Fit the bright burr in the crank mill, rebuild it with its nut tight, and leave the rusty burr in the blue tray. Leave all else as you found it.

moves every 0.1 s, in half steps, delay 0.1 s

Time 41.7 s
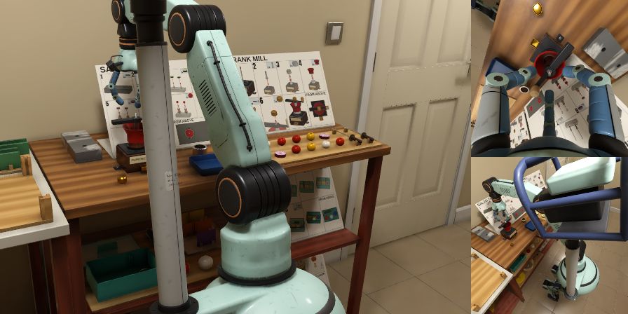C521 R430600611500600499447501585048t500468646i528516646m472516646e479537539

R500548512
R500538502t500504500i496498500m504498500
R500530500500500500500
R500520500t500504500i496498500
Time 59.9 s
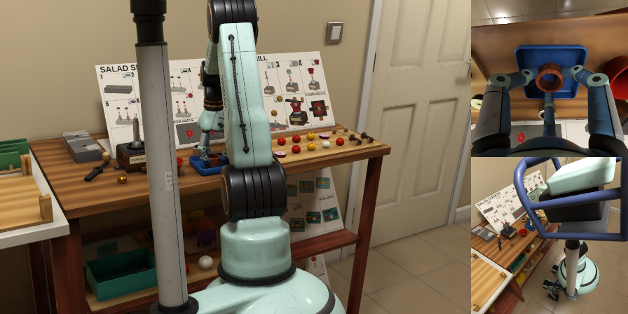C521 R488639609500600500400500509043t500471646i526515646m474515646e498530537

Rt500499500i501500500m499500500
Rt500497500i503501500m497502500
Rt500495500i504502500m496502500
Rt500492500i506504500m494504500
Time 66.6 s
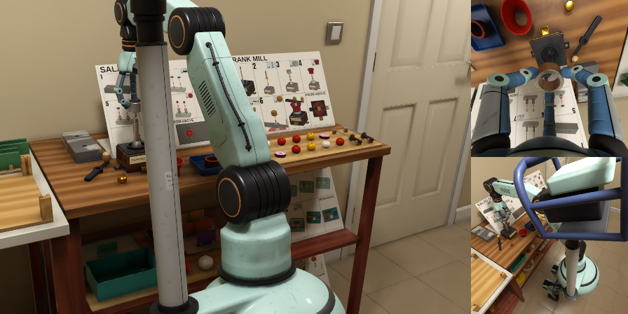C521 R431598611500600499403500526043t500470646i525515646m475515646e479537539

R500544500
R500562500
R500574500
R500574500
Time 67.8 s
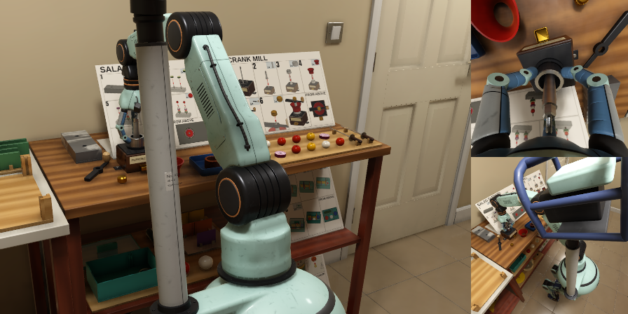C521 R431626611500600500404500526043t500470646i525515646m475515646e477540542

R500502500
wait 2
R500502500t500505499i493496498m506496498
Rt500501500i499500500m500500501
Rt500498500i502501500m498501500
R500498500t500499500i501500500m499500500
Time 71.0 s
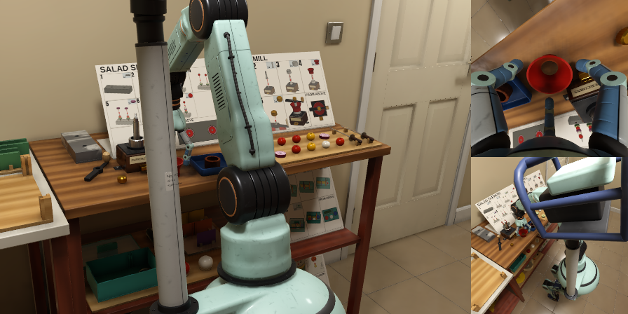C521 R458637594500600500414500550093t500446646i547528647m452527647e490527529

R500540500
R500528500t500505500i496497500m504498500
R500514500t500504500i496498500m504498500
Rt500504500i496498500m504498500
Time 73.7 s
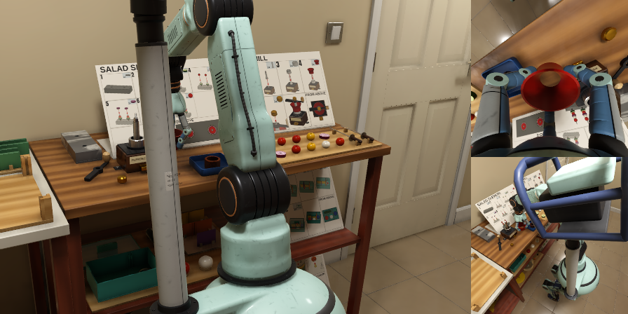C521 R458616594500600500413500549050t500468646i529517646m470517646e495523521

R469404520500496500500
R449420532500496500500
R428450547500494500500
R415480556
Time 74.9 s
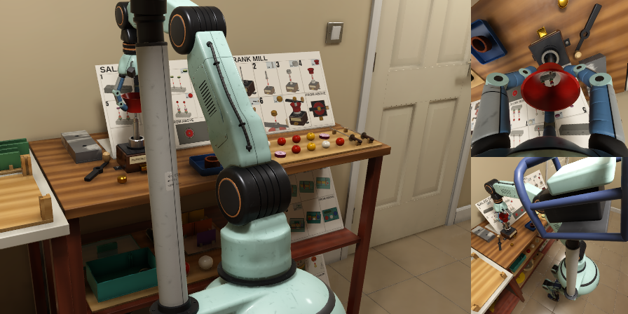C521 R432600611500600500410500543050t500468646i529517646m470517646e480537539

R500518500
R500538500
R500556500
R500564500t500511497i485492495
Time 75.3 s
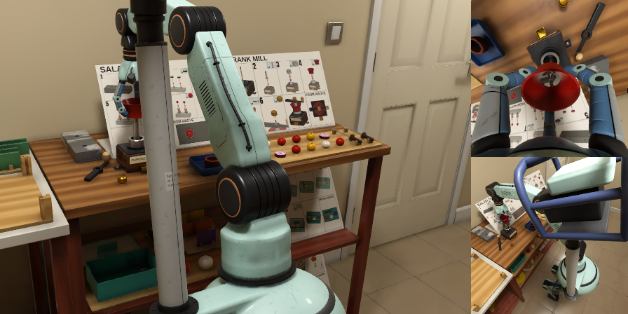C521 R431606611500600500410500543050t500468646i529517646m470517646e480537539

R500558500
R500546500
R502532498
R502522498
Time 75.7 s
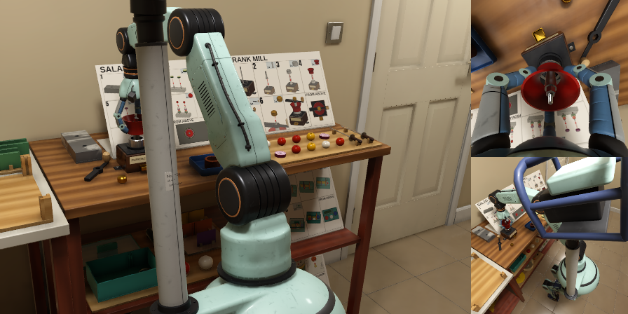C521 R432619611500600500410500543050t500468646i529517646m470517646e479538540

R500516500
R500516500
R500516500
R500514500
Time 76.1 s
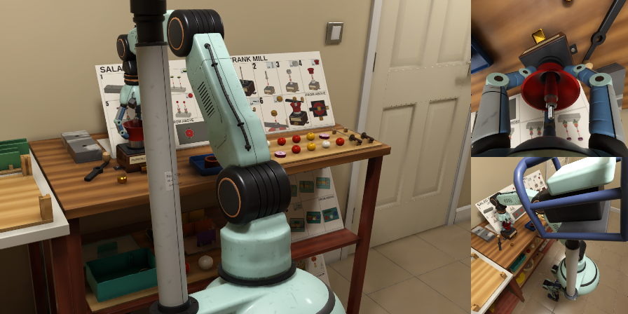C521 R432623611500600500410500543050t500469646i529517646m470517646e478539541

hold
R500502500
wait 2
Rt500505499i493496498m507496498
Rt500499500i499500500m501500500
Rt500498500i502501500m498501500
Rt500496500i503502500m497502500
Rt500489500i509505500m491505500
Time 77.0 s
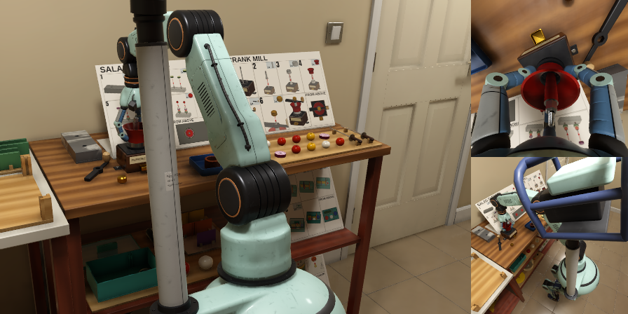C521 R432624611500600500410500543053t500467647i530518646m469518647e478539541

Rt500479500i518510500m482510500
Ri514508500m486508500
R500496500
R500476500
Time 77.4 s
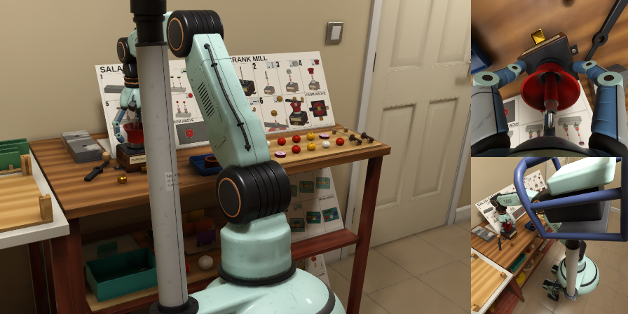C521 R432624611500600500410500543091t500447647i546527647m454527647e478539541

R500452500
R500426500
R496410499t500506500i495497500m505497500
R473412487500496500500t500513500i490494500m511494500
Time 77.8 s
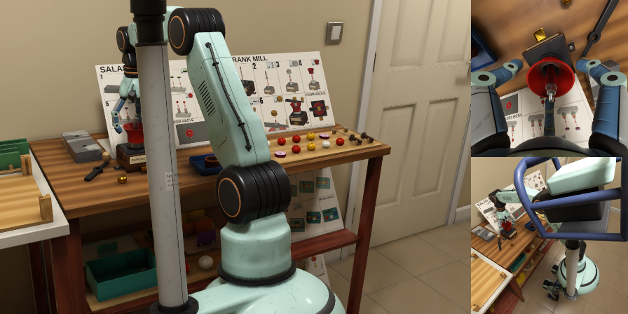C521 R432611611500600500410500543093t500445647i547527647m452527647e480537539

R448432474500492500500i490494500
R423466462498488500500t500512500i490494500m510494500
R412498456498486500500t500512500i490494500m510494500
R412528456500484500500t500501500i498499500m502499500
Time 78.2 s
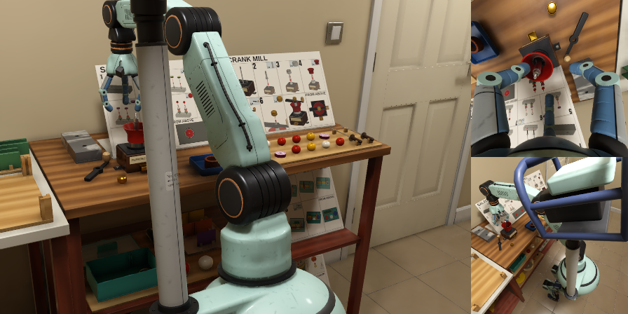C521 R419599604500600500407500537065t500460647i535521647m464521647e473539537

R421552461500482500500t500505499i493496499m507496499
R446574472500484500500t500501500i499499500m501499500
R466590484500484500500t500507499i494496499m507496499
R484594493500484502500t500503500i498499500m503499500
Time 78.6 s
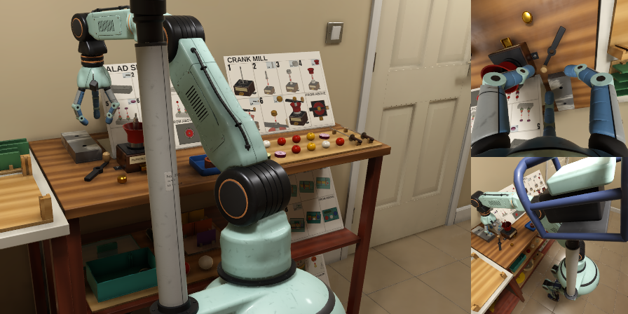C521 R404612597501600500403501525053t500466646i530517646m470517646e466543537

R495588497500488502500t500503499i495497499m505497499
R502566500498492500500t500499500i501500500m499500500
R502542500500494500500t500499501i500500501m499500501
R500520500m499501501
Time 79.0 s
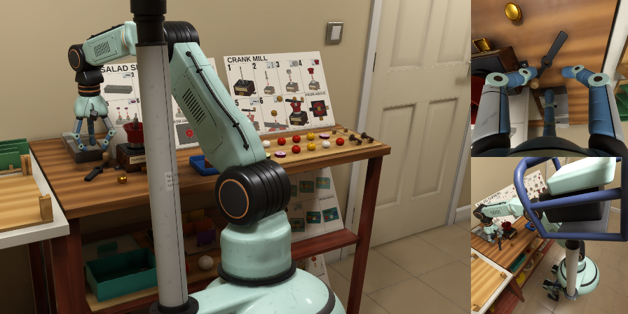C521 R403628596500600500402501517045t500469646i527515646m474515646e465545539

hold
R500500500
hold
R500504500
R500520502
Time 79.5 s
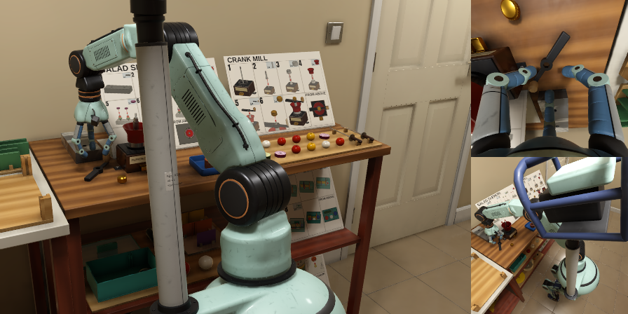C521 R403631596500600500401500516048t500468647i528516647m472516647e464546539

R500540502
R498550502
R498548500t500506500i495497500m505497500
R500538500
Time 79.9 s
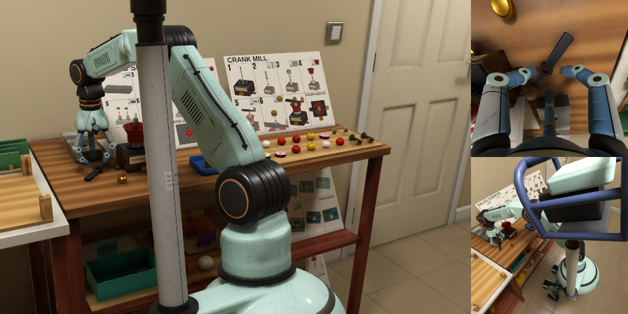C521 R403639596500600500401500516047t500468647i527516647m473516647e462549541

R502528500t500506500i495497500m505497500
R500514500t500501500i495497500m505497500
R498504500500502502500i495497500m505497500
Ri495497500m505497500
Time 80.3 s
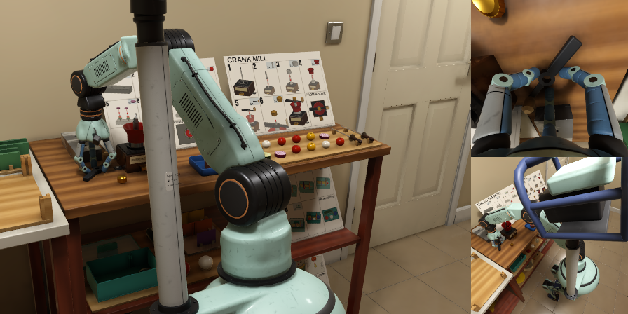C521 R403644596500600500401500516035t500473647i522513647m478513647e462550541

Ri495497500m505497500
Ri494497500m505497500
Rm505497500
R502504500500500498500i494497499m505497499
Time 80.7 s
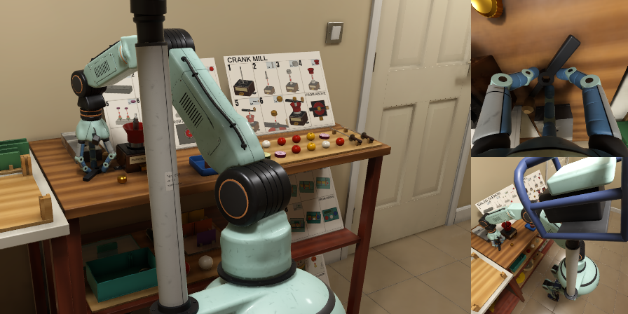C521 R403644596499600500401499517028t500472647i518510647m485509647e462549541

Ri494497499m505497499
Ri495496499m501499499
R500502502t500504499i498498499m502498499
Rt500508497i493495496m508495496
Rt500512496i488493493m513492493
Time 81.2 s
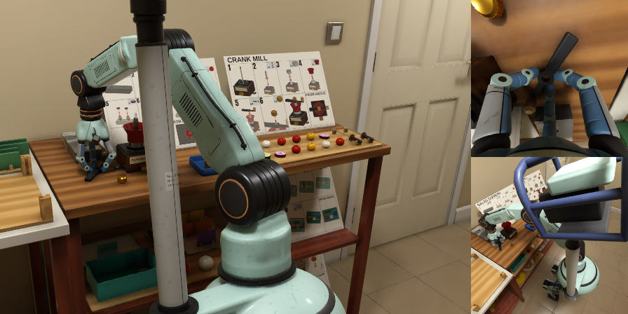C521 R403644596500600500401500517022t500473647i514508647m488507647e462550541

Rt500513495i487492492m513491492
hold
R500498500
R500484500
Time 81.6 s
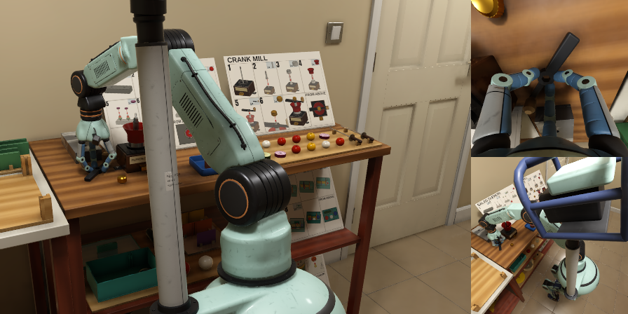C521 R403644596500600500401500517020t500474647i513508646m489507646e462550541

R500466500i488492493
R500446500
R500428500
R500414500
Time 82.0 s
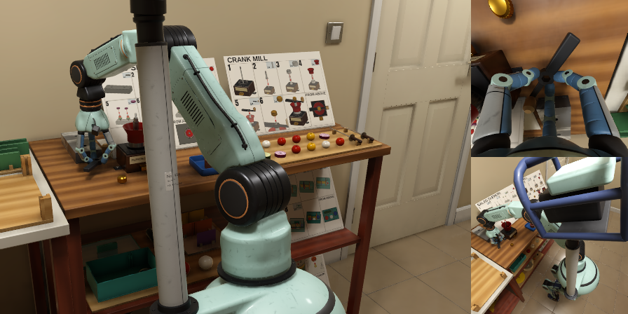C521 R403636596500600500401500517020t500474647i513508646m489507646e463548540

R498404500500502500500
R500400500500512500500
R502402502500526500500
R514404507500542500500
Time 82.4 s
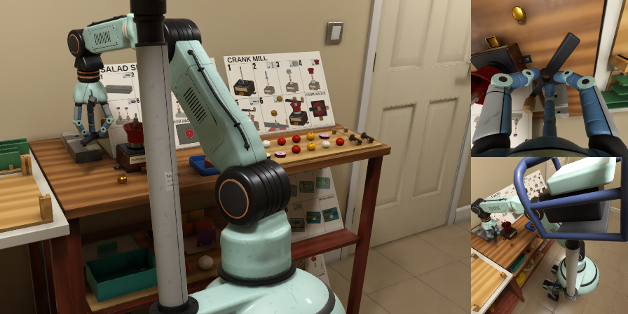C521 R403615596500600500403500523020t500474647i513508646m489507646e466543537

R528412517500556500500
R551432529500562500500
R569454539498560500500
R581476547498556500500
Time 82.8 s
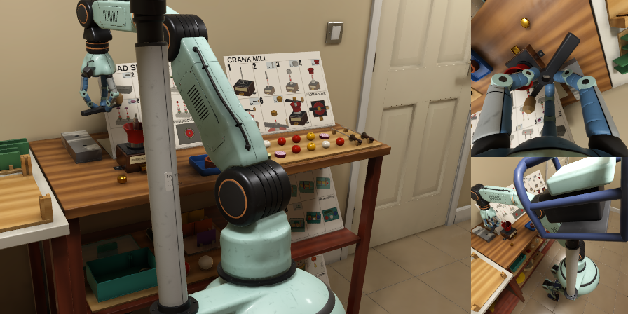C521 R411598601500600500421500561020t500474647i513508646m489507646e469541537

R583494551500550500500
R574508542500542498500
R558516533502532498500
R534522520502518500500
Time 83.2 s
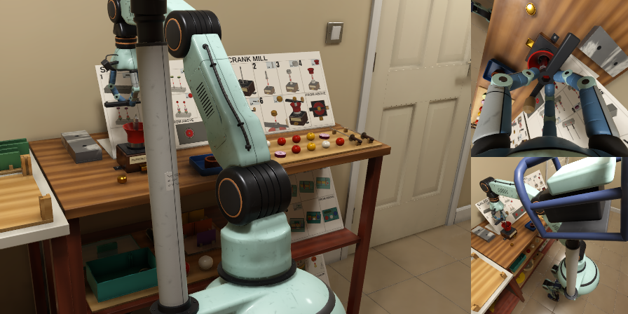C521 R429598612500600500449500586020t500474647i513508646m489507646e478539540

R513526506i489491494
R502516500
hold
R500500500
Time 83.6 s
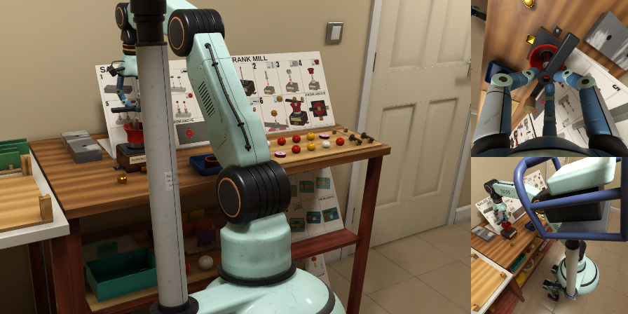C521 R431601613500600500451500587020t500474647i513508646m489507646e479538540

hold
hold
R500508500500498500500
R500516500500496500500
R500520500
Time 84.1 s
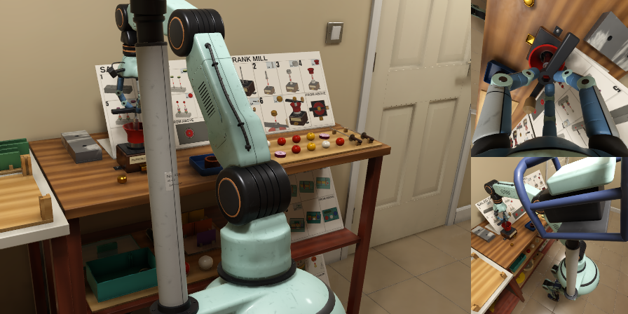C521 R431603613500600500450500587020t500474647i513508646m489507646e479538540

R500520500
R500520498
R500518500
R500518500
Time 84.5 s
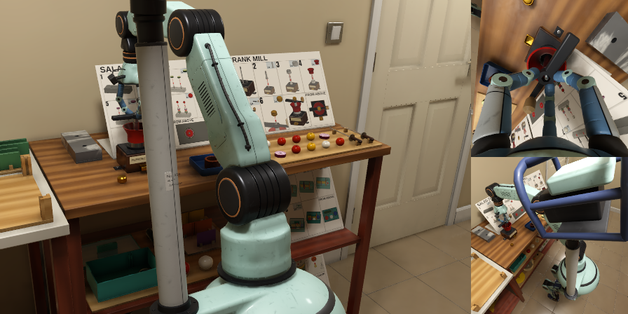C521 R431608613500600500450500586020t500474647i513508646m489507646e479538541

R500516500
R500508500
hold
hold
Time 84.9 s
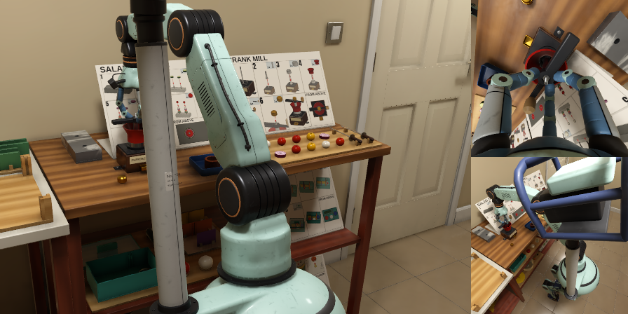C521 R431610613500600500450500586020t500474647i513508646m489507646e479539541

R500504500t500509497i491493495m509493495
Rt500503499i497498498m503497498
Rt500499500i501501500m499501500
Rt500497500i503501500m497502500
Rt500495500i504502500m496502500
R500496500t500489500i515508500m483509500
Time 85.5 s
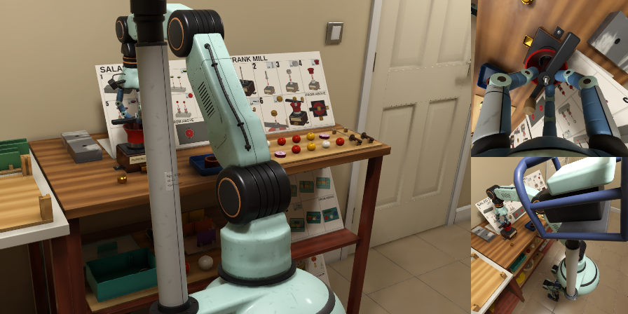C521 R431610613500600500450500586027t500470647i516510646m487509646e479539541

R500478500t500494500m486508500
R500458498t500501500i509505500m490505500
R498436488500494500500i503501500
R497428472500484500500t500505500i497498500m502498500
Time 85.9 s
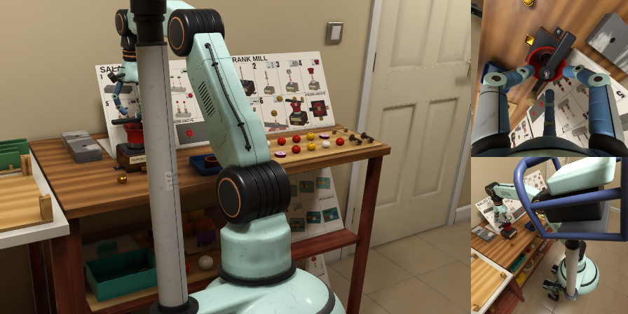C521 R431604612500600500449500586049t500466647i528517647m473516646e479538540

R493450442500468498500i499499500m500500501
R487476415500454498500t500504499i495497499m505497499
R483496405498446500500t500503500i498499500m502499500
R484510407498442500500t500504499i495497499m505497499
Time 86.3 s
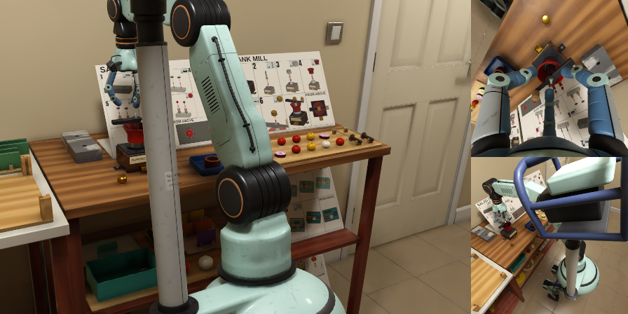C521 R428595595500600500424500565040t500471646i524514646m476514646e483529528

R488534417500436500500t500499500i501500500m499500500
R490556429500430498500t500500501i501500500
R493576453498434498500t500500501i501501501
R495590476498438500500
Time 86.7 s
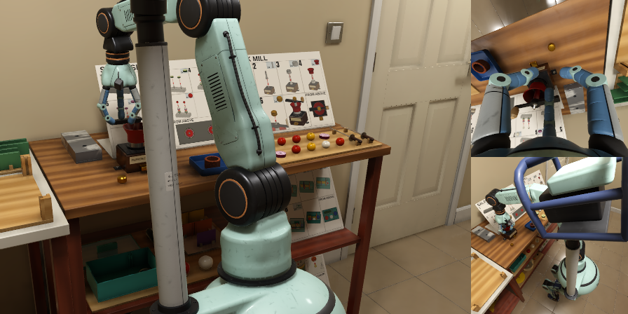C521 R426606580500600501402500520040t500472647i524514646m476513646e486525520

R498596492498442500500
R500592498498448500500
R500586500500460500500
R500576500500472500500
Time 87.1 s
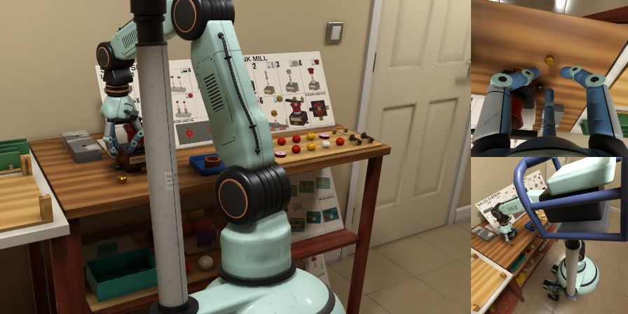C521 R426627579500600500402500482040t500472647i524514647m475514646e482528524

R500556498500484500500
R500534500
R502516500
hold
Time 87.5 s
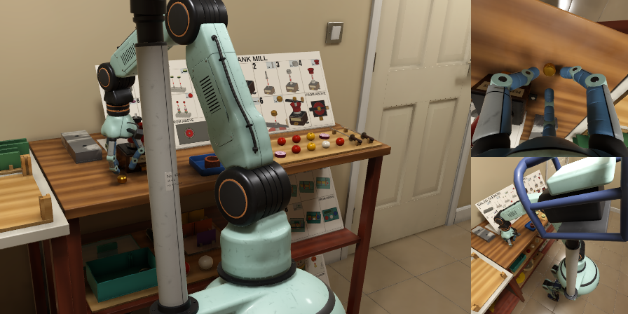C521 R426636579500600500403500475040t500472647i524514647m475514646e480530527

R500500500
hold
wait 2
R500512500
R498526502t500506500i495497500m504498501
